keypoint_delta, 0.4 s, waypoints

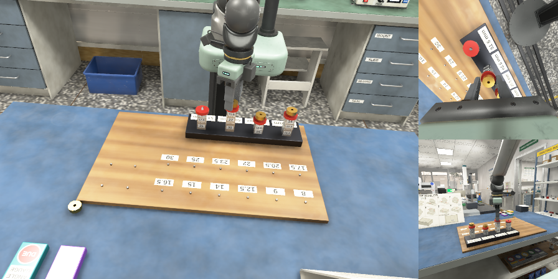R 82 451 682, 0 100 0, 48 0 87, 35. Base. Camera 579, 3 65 76, 100 -5 0

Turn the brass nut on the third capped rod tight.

R500500499539500496461500507 B500500500
